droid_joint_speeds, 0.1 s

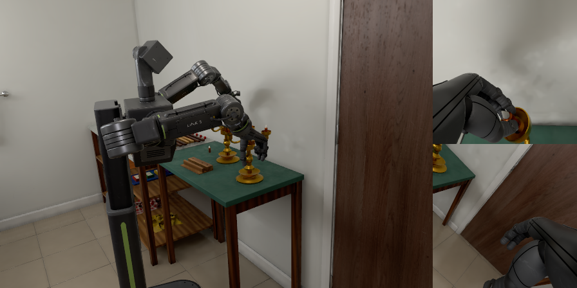R joints 72 125 -60 122 120 -63 -21, 304 -454 332, 0 0 -100, 94 34 0, 55, tips 13 5 105, 20 73 106, 5 73 105, -8 34 55, -17 33 50. L joints 121 -3 130 80 -103 -29 -27, 615 476 268, 15 -8 -99, -68 -73 -4, 7, tips 13 -27 104, 20 -46 105, 5 -47 105, -8 -36 47, -19 -35 43. Torso joints 742. Base. Camera -82 -1378 695, 27 92 -29, 95 -30 -6

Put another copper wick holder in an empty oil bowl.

[0.00, 0.00, 0.00, 0.00, 0.00, 0.00, 0.00, 0.32, 0.000, 0.000, 0.000, 0.000, 0.000, 0.000, 0.000, 0.000, 0.000, 0.000, 0.000, 0.000, 0.000, 0.000, 0.000, 0.02, 0.03, 0.06, 0.00, -0.06, 0.06, 0.01, 1.00, 0.000, 0.000, 0.000, 0.000, 0.000, 0.000, 0.000, 0.000, 0.000, 0.000, 0.000, 0.000, 0.000, 0.000, 0.000, 0.000, 0.000, 0.000, 0.00]
